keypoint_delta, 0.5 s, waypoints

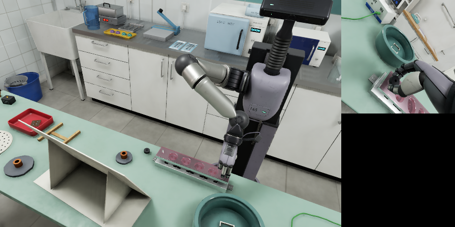R 244 685 552, 1 100 2, -42 2 -91, 20, tips 12 22 104, 20 54 105, 5 55 105, -8 36 47. Base. Camera 765, 3 61 79, 100 -5 0

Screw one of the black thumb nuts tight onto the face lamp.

R499499500506501457490500533t501514496i500497499m500494498r500499500 B500500500
